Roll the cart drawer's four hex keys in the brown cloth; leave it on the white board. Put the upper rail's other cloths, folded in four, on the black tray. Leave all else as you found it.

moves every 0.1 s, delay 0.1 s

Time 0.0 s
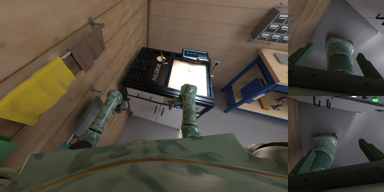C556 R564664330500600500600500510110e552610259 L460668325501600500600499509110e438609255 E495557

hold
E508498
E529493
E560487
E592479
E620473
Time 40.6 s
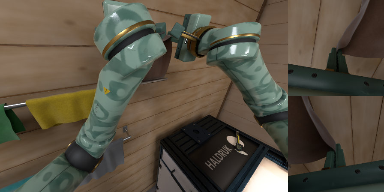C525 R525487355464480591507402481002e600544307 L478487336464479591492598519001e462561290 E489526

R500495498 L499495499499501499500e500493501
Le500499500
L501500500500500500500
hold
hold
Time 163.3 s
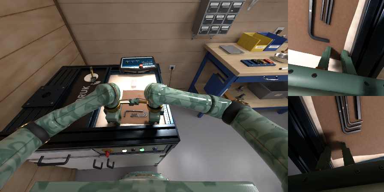C548 R513620312500600500504500600027e583574296 L468620312501600500497500400026e404585282 E500549

R500499500500500500497
R500499500500500500496
hold
R500500499500500500503
hold
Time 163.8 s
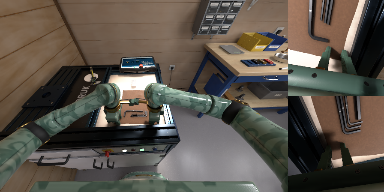C548 R512620312500600500504500600023e583574296 L468620312500600500497500400026e404585282 E500549

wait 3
R500501500 L500501499
R500502500
hold
hold
R500501501500499500496 L500501500500500500495
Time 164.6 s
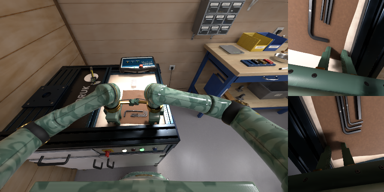C548 R512620312500600500504500600026e583574296 L468620312500600500497500400026e404585282 E500549

R500501501500499500491 L500501501500500500490
R500501501
R500501501500501500496 L500501502500500500497
R500501502
R500501502500500500496 L500501502500500500496
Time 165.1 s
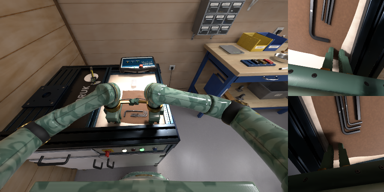C548 R512620312500600500503500600013e583574296 L468620313500600500497500400014e405585282 E500549

R500501502
R500501502500500500497 L500501501500500500497
R500501502 L500501502
R500501502500500500495 L500501502500500500495
hold
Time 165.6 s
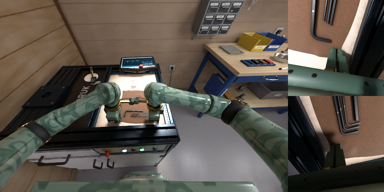C548 R512620313500600500503500600000e582574296 L468620313500600500497500400000e405585282 E500549

R500501501 L500501501
hold
L500501501
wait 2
R501498500 L501496501500500500510
R501494500 L502492502500500500509
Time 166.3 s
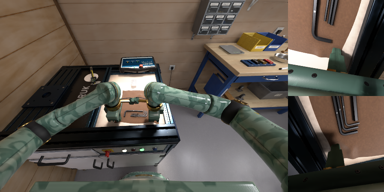C548 R512620313500600499503501600000e582574296 L468620314500600500497500400000e405584282 E500549

R500491500 L503490503
R500491499 L504489504500500500504
R499493498 L508493509
L513498515500500500508
R499498500 L515500518
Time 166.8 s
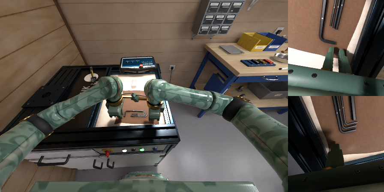C548 R512616313500600500503500600000e583571298 L471615317500600500497500400018e407581287 E500549

R500498500 L515499518501500500504
R499498499 L515499517
R499498499 L514499516
L509500510
R500499500
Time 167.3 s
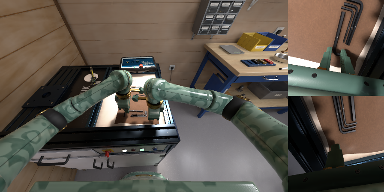C548 R512616313500600500503500600000e582570298 L479615327500600500497500400022e417580292 E500549

L500499500
hold
L500500500
L500504499
L501507499
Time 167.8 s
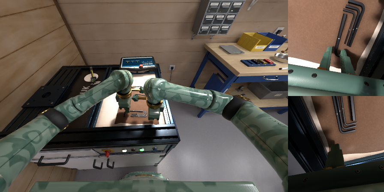C548 R512615313500600499503501600000e582570298 L479615327500600500497500400022e418580292 E500549

L501508499
L501508499
hold
L500501499
hold
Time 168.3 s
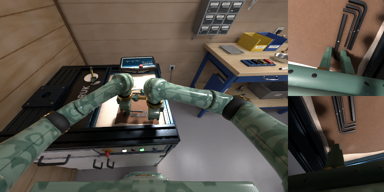C548 R512615313500600499503501600000e582570298 L479619327500600500497500400022e419583291 E500549

L500500500500500500494
hold
hold
hold
L500499499500500500494
hold
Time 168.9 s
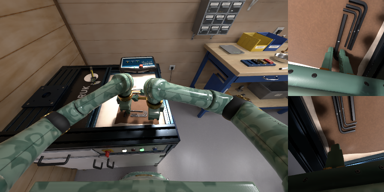C548 R512615313500600499503501600000e582570298 L479619327500600500497500400016e419583291 E500549

L500500500500500500497
hold
hold
L500500499500500500497
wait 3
L500498501
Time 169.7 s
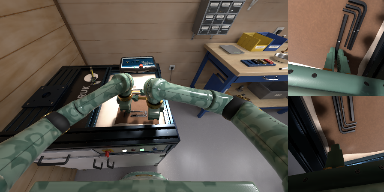C548 R512615313500600499503501600000e582570298 L479619327500600500497500400008e419583291 E500549

L500497502
L500497502
L500497502
L500498506
L500499509e507502501
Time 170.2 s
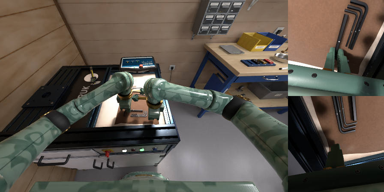C548 R512615313500600500503500600000e582570298 L479618328500600500497500400008e419582291 E500549

L501499510
L501499510
L500499511
L500499511
L500501508
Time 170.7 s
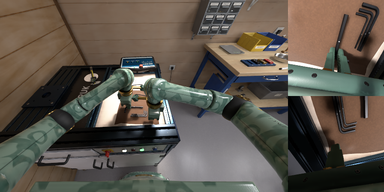C548 R512615313500600500503500600000e582570298 L480618334500600500497500400008e423582292 E500549

L500503504
hold
L500500500500500500504
hold
L500499500500500500505
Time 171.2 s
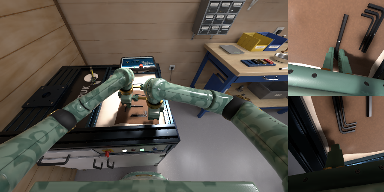C548 R512615313500600500503500600000e582570298 L480619336500600500497500400013e424582293 E500549

hold
L500499499
L499495499
L498490499
L498488498
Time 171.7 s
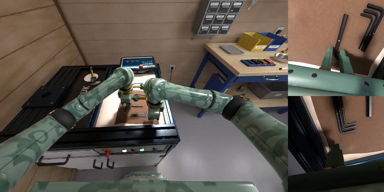C548 R512615313500600499503501600000e582570298 L479618336500600500497500400018e424582293 E500549

L498490498500500500503
L498493499
hold
hold
hold
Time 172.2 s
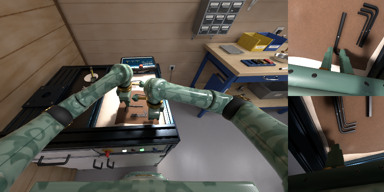C548 R512615313500600499503501600000e582570298 L479614336500600500497500400018e422579295 E500549

hold
hold
R492500500e492504501 L495499491500500500506
R485500501501500500500 L489499483500500500513
R481500500502500500500 L486499480
R482500500502500500500 L486499480500500500507e481502490
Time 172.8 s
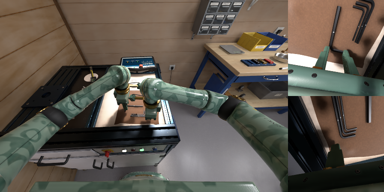C548 R509615313500600500503500600000e579571299 L476614332500600500497500400034e418579293 E500549

R483500500502500500500 L486499480e482502490
R482500501 L487499480499500500507
R481500501501500500500 L487499480
R483500501502500500500 L487499482
R490500500 L492499488
